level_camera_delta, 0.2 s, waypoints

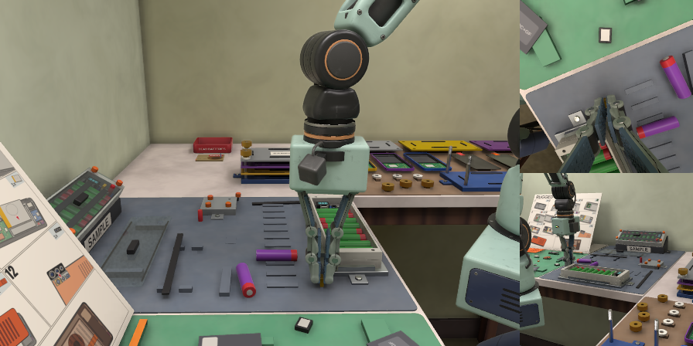R 87 295 503, 0 100 0, -99 0 11, 4. Base. Camera 1146, 0 30 95, 100 0 0

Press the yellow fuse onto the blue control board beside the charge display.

R500486500500500500496 B500500500
